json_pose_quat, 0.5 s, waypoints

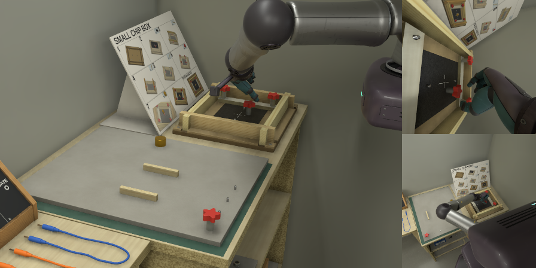R 483 -262 83, -42 -52 -74, 73 -68 6, 25, tips 15 19 124, 15 74 125, 6 43 74, -10 40 66, -21 39 60. Base. Camera 134 1230 630, 29 -87 -41, -94 -34 4
{"arm": {"position": [0.483, -0.262, 0.083], "rotation": [0.170, 0.860, 0.362, -0.315], "gripper": 0.025, "thumb": [0.015, 0.019, 0.124], "index": [0.015, 0.074, 0.125], "middle": [0.006, 0.043, 0.074], "ring": [-0.010, 0.040, 0.066], "little": [-0.021, 0.039, 0.060]}, "base": [0.000, 0.000, 0.000]}

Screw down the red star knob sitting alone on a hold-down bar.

{"arm": {"position": [0.484, -0.264, 0.101], "rotation": [0.143, 0.777, 0.591, -0.166], "gripper": 0.020, "thumb": [0.015, 0.024, 0.124], "index": [0.016, 0.067, 0.125], "little": [-0.021, 0.039, 0.059]}}
